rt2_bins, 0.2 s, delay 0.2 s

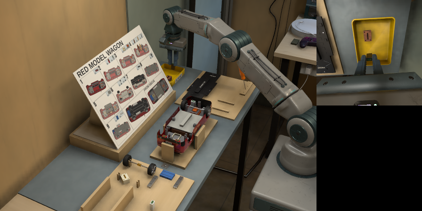R 704 -263 74, 1 -1 -100, 100 4 1, 15. Camera -48 1219 983, 40 -72 -57, -88 -48 -2

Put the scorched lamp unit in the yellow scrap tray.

0 128 128 120 126 128 126 255
